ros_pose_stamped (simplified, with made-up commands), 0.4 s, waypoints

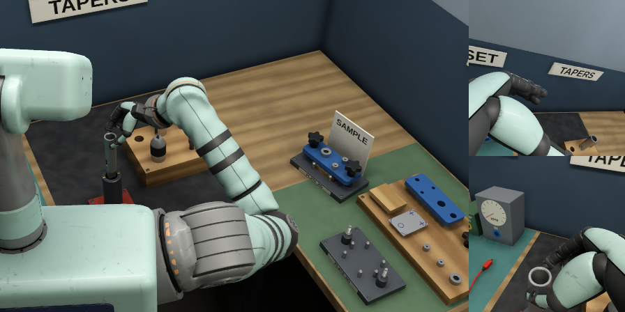R 459 -81 1061, -21 59 -78, 94 33 0, 10, tips 13 23 104, 14 53 106, 5 38 53. L 438 157 1309, 24 -89 -40, -91 -35 23, 81, tips 13 10 103, 18 -89 104, 3 -89 105. Camera -492 -159 1900, 72 -13 -68, -11 -99 8
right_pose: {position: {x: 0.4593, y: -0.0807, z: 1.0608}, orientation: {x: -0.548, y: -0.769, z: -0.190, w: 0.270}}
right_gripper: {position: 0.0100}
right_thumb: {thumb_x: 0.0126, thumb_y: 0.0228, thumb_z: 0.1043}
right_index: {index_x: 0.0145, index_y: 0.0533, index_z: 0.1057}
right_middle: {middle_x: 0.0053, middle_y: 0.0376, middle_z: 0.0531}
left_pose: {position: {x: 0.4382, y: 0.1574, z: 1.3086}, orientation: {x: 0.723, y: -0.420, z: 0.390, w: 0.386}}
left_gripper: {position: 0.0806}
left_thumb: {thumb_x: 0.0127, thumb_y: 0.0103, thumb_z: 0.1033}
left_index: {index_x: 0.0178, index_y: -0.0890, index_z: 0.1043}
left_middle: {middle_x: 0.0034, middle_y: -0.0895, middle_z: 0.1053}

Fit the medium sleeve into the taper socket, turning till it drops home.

right_pose: {position: {x: 0.4585, y: -0.0789, z: 1.0433}, orientation: {x: -0.548, y: -0.769, z: -0.190, w: 0.270}}
right_gripper: {position: 0.0000}
right_thumb: {thumb_x: 0.0149, thumb_y: 0.0367, thumb_z: 0.1004}
right_index: {index_x: 0.0157, index_y: 0.0396, index_z: 0.1013}
right_middle: {middle_x: 0.0052, middle_y: 0.0377, middle_z: 0.0530}
left_pose: {position: {x: 0.4381, y: 0.1574, z: 1.3087}, orientation: {x: 0.723, y: -0.420, z: 0.390, w: 0.386}}
